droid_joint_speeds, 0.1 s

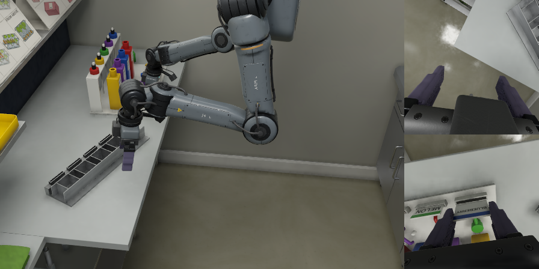R joints 15 -6 21 57 13 -59 -41, 501 -309 71, 17 2 -99, -15 99 -1, 59. L joints -18 3 9 124 20 -98 -2, 343 351 295, 16 7 -99, 42 -91 0, 94. Torso joints 711. Base. Camera -119 1357 1183, 18 -78 -60, -97 -23 1

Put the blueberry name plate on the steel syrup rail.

[-0.26, -0.02, -0.30, 0.92, 0.27, -0.69, -0.05, 0.47, 0.00, 0.00, 0.00, 0.00, 0.00, 0.00, 0.00, 0.00, 0.000, 0.000, 0.000, 0.00]
